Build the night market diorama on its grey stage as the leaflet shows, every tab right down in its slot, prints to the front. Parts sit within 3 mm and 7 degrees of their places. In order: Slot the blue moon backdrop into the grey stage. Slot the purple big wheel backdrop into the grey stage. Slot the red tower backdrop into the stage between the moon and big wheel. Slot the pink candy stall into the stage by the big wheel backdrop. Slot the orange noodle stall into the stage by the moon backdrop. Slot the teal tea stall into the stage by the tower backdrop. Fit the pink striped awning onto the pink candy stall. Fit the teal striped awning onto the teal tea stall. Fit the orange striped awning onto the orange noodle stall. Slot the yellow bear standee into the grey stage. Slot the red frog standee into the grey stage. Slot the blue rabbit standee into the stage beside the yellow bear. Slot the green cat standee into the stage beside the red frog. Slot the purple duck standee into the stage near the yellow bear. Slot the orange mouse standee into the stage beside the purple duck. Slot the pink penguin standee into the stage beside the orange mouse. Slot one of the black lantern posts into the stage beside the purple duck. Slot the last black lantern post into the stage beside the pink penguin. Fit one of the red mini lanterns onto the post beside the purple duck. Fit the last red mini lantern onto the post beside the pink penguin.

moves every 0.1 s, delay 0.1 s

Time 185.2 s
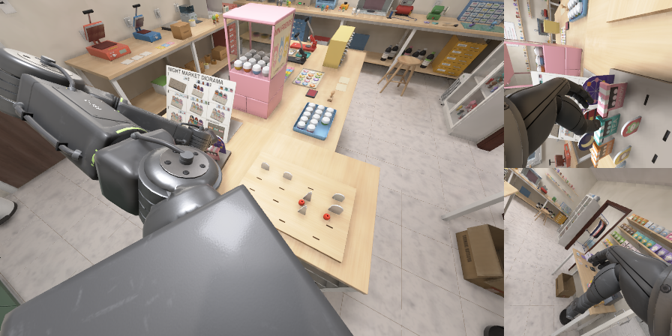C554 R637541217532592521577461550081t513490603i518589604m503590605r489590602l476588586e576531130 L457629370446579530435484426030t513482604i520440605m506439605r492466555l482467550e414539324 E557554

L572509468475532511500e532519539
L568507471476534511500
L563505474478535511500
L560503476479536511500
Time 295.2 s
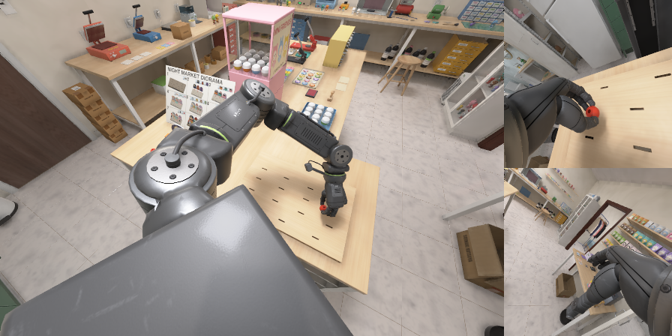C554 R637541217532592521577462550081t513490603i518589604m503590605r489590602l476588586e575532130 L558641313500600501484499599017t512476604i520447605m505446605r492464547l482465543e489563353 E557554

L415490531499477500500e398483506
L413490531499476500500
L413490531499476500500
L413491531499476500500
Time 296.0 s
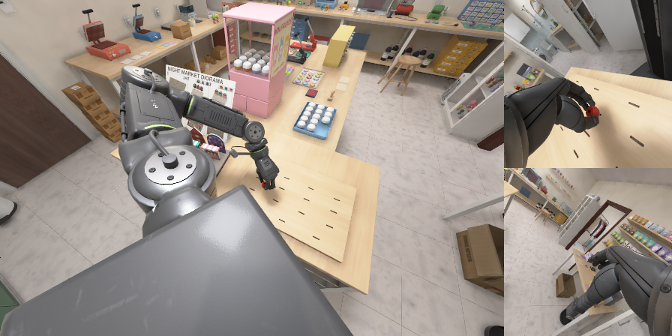C554 R637541217532592521577461550081t513490603i518589604m503590605r489590602l476588586e576531130 L504634334502600500437501578017t512476604i520446605m506446605r492464547l482465543e426553338 E557554

L412491532500476501500e441489436
L412490532500476500500e452493437
L412491532500476500500
L414492531500477500500
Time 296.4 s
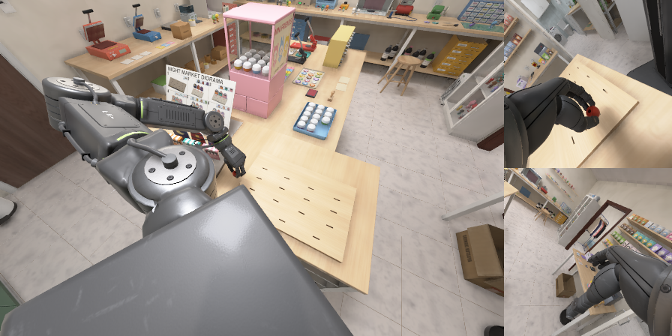C554 R637541217532592521577461550081t513490603i518589604m503590605r489590602l476588586e576531130 L477631344502600500418502558017t513476604i520446605m506446605r492464547l482465543e409550317 E557554

L426497527500480501500
L441503521500484501500
L462509513500489501500
L479511508
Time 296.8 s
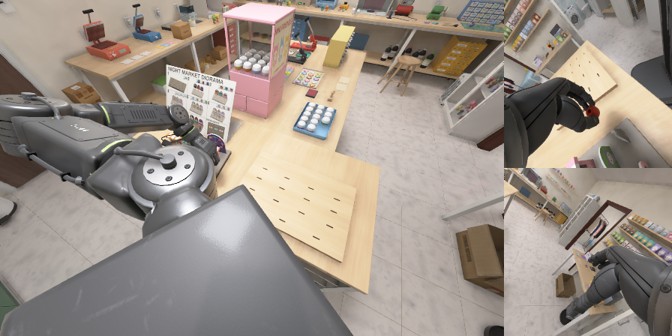C554 R637541217532592521577461550081t513490603i518589604m503590605r489590602l476588586e576531130 L454631353502600500408502539017t513476604i520446605m506446605r492464547l482465543e404551308 E557554

L490510504500497501500
L496508501
L498505500
hold
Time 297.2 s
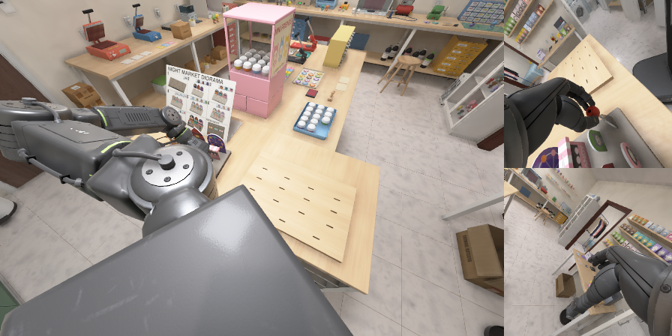C554 R637541217532592521577461550081t513490603i518589604m503590605r489590602l476588586e576531130 L451634354502600500406502535017t513476604i520446605m506446605r492464547l482465543e404552308 E557554

hold
L500501500
hold
hold
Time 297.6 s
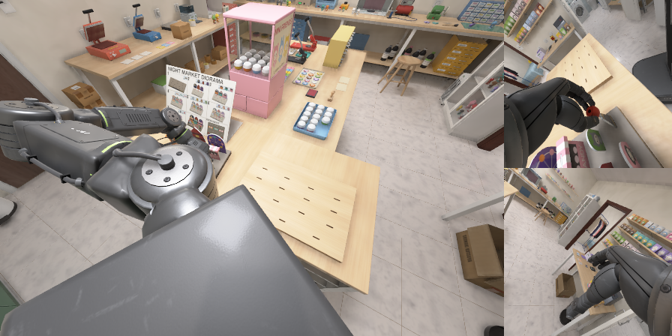C554 R637541217532592521577461550081t513490603i518589604m503590605r489590602l476588586e576531130 L451635354501600500406501535017t513476604i520446605m506446605r492464547l482465543e404552308 E557554

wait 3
L500499499
L501499499
hold
hold
L500500499
hold
hold
L500501499
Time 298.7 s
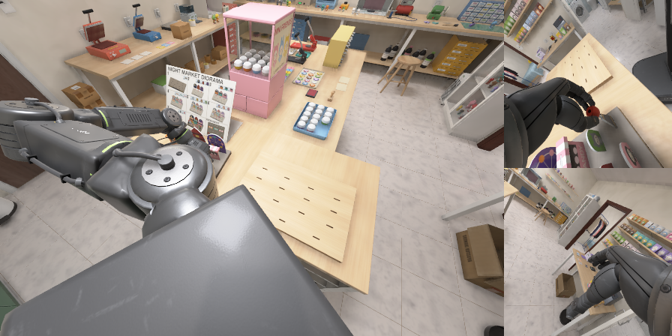C554 R637541217532592521577461550081t513490603i518589604m503590605r489590602l476588586e576531130 L451635354501600500406501535017t513476604i520446605m506446605r492464547l482465543e404552308 E557554

L500503499
L500504500
L500504500
L500504500
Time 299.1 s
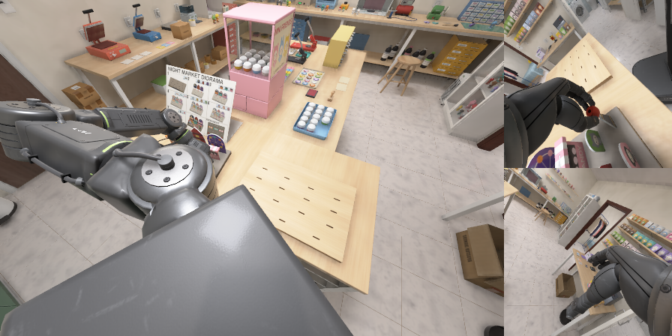C554 R637541217532592521577461550081t513490603i518589604m503590605r489590602l476588586e576531130 L451636354501600500406501535017t513476604i520446605m506446605r492464547l482465543e404552309 E557554

L500504499
L500505499
L500506499
L500507500
